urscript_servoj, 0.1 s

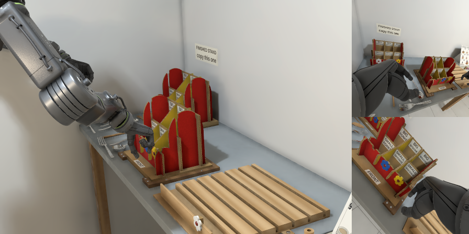R joints 16 44 -61 103 -6 -53 72, 437 -181 89, 8 0 -100, 100 1 8, 17, tips 13 19 104, 12 60 106, 5 36 62, -8 34 55, -18 33 50. L joints 24 63 -49 81 138 -40 -25, 480 284 223, -16 -78 -60, -98 17 4, 14, tips 13 -21 104, 13 -58 105, 6 -36 62, -8 -34 55, -18 -33 50. Torso joints 932. Base. Camera -193 -1320 612, 53 79 -31, 82 -57 -6
servoj([0.2734, 0.7601, -1.0621, 1.7932, -0.0989, -0.9327, 1.2603]) # right
rq_move(202) # right
set_thumb([0.013, 0.019, 0.104]) # right
set_index([0.012, 0.060, 0.106]) # right
set_middle([0.005, 0.036, 0.062]) # right
set_ring([-0.008, 0.034, 0.055]) # right
set_little([-0.018, 0.033, 0.050]) # right
servoj([0.4154, 1.1044, -0.8522, 1.4130, 2.4157, -0.7024, -0.4361]) # left
rq_move(212) # left
set_thumb([0.013, -0.021, 0.104]) # left
set_index([0.013, -0.058, 0.105]) # left
set_middle([0.006, -0.036, 0.062]) # left
set_ring([-0.008, -0.034, 0.055]) # left
set_little([-0.018, -0.033, 0.050]) # left
set_torso([0.932])
set_base([0.000, 0.000, 0.0000])

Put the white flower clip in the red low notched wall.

servoj([0.1147, 0.9409, -1.0239, 1.8389, -0.2387, -0.6908, 1.3631]) # right
set_thumb([0.012, 0.019, 0.104]) # right
set_little([-0.018, 0.033, 0.049]) # right
servoj([0.4187, 1.1020, -0.8542, 1.4094, 2.4130, -0.7033, -0.4342]) # left
rq_move(211) # left
set_middle([0.005, -0.037, 0.061]) # left
set_little([-0.017, -0.033, 0.050]) # left
set_base([0.000, 0.000, 0.0001])
